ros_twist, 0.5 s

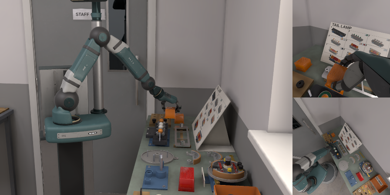R -48 582 128, -45 23 -86, 45 89 0, 50, tips 15 13 125, 24 78 125, 7 79 125. Base. Camera 1629 -107 627, -93 30 -23, 31 95 1

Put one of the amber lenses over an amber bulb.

twist: {linear: {x: -0.061, y: -0.065, z: -0.021}, angular: {x: 0.01, y: 0.03, z: 0.10}}
gripper: {position: 0.036}
thumb: {thumb_x: 0.000, thumb_y: 0.000, thumb_z: 0.000}
index: {index_x: 0.000, index_y: 0.000, index_z: 0.000}
middle: {middle_x: 0.000, middle_y: 0.000, middle_z: 0.000}
cmd_vel: {linear: {x: 0.000, y: 0.000}, angular: {z: 0.000}}
